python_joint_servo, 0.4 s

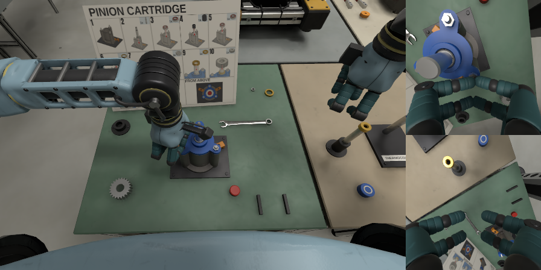R joints 93 78 -76 125 101 -103 -100, 371 -295 217, 1 0 -100, -86 51 0, 22, tips 19 -19 109, 19 19 109, -19 19 109, -19 -19 109. L joints 83 34 -88 125 -96 91 -111, 335 59 107, 0 0 -100, -93 38 0, 0, tips 19 9 108, 19 -5 105, -19 -6 108, -19 5 108. Torso joints 661. Base. Camera 117 -3 544, 50 -1 -87, -3 -100 0
right.servo_j([1.627, 1.362, -1.325, 2.189, 1.755, -1.800, -1.754])
right.gripper.move(0.022)
right.move_thumb(0.019, -0.019, 0.109)
right.move_index(0.019, 0.019, 0.109)
right.move_middle(-0.019, 0.019, 0.109)
right.move_ring(-0.019, -0.019, 0.109)
left.servo_j([1.457, 0.587, -1.544, 2.181, -1.670, 1.594, -1.938])
left.gripper.move(0.000)
left.move_thumb(0.019, 0.009, 0.108)
left.move_index(0.019, -0.005, 0.105)
left.move_middle(-0.019, -0.006, 0.108)
left.move_ring(-0.019, 0.005, 0.108)
torso.move(0.661)
base.move(0.000, 0.000, 0.000)

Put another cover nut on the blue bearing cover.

right.servo_j([1.626, 1.361, -1.326, 2.186, 1.754, -1.799, -1.756])
right.gripper.move(0.021)
left.servo_j([1.464, 0.584, -1.546, 2.163, -1.665, 1.590, -2.090])
left.move_thumb(0.019, 0.005, 0.105)
left.move_index(0.019, -0.004, 0.104)
left.move_middle(-0.019, -0.003, 0.104)
left.move_ring(-0.019, 0.003, 0.104)
